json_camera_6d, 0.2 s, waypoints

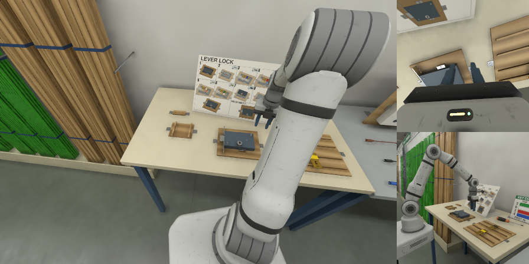R 296 -34 751, -1 67 74, 94 26 -22, 37. Base. Camera 1506, 0 -67 -75
{"arm": {"position": [0.296, -0.034, 0.751], "rotation": [0.342, -0.698, 0.629, 0.940, 0.260, -0.223], "gripper": 0.037}, "base": [0.000, 0.000, 0.000]}

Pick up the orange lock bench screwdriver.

{"arm": {"position": [0.346, -0.052, 0.768], "rotation": [0.566, -0.596, 0.570, 0.824, 0.432, -0.367], "gripper": 0.046}, "base": [0.000, 0.000, 0.000]}
